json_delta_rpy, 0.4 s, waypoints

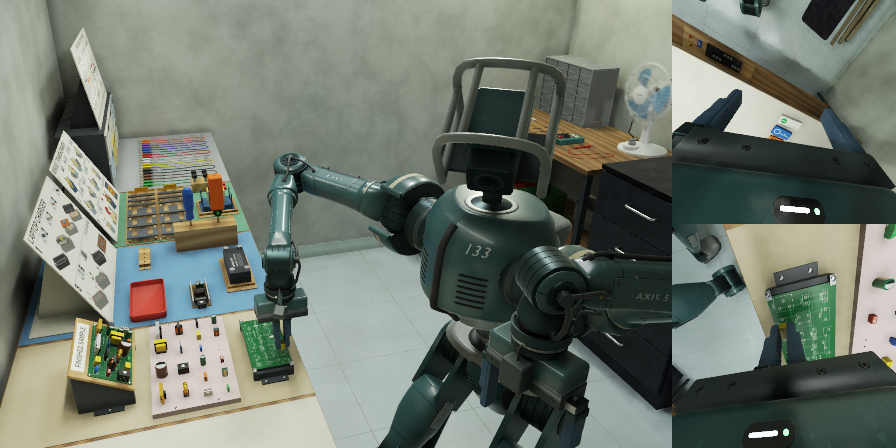R 345 -280 45, 1 1 -100, 96 -29 0, 9. L 350 366 317, 0 0 -100, 0 100 0, 110. Base. Camera 869 710 865, -51 -75 -43, -83 56 0

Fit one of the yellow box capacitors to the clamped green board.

{"right": {"position": {"x": -0.5, "y": 0.5, "z": -5.9}, "grip": 0.00}, "left": {"position": {"x": 0.0, "y": 0.0, "z": -0.1}}, "base": {"forward": 0.2, "left": 0.1, "turn_left": 0.0}}
